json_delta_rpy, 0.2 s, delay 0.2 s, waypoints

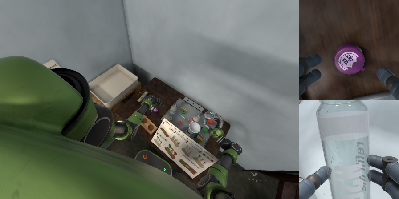R 587 -202 292, 78 56 27, 28 -71 64, 48, tips 0 -33 145, 12 32 146, -12 32 146. L 548 227 60, 0 0 -100, 86 -50 0, 76, tips 0 47 145, 12 -46 146, -12 -46 146. Base. Camera 93 34 1043, 45 26 -86, 50 -87 0

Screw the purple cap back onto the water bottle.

{"right": {"position": {"x": 0.0, "y": 0.4, "z": 0.2}, "grip": 0.27, "thumb": {"thumb_x": 0.0, "thumb_y": 29.5, "thumb_z": -9.8}, "index": {"index_x": 0.0, "index_y": -21.6, "index_z": -5.5}, "middle": {"middle_x": 0.0, "middle_y": -23.2, "middle_z": -6.0}}, "left": {"position": {"x": 0.9, "y": -0.9, "z": -40.3}, "rotation": {"roll": 0.0, "pitch": 0.1, "yaw": -2.5}, "thumb": {"thumb_x": 0.0, "thumb_y": -0.2, "thumb_z": 0.0}, "index": {"index_x": 0.0, "index_y": -0.3, "index_z": 0.0}, "middle": {"middle_x": 0.0, "middle_y": -0.2, "middle_z": 0.0}}}
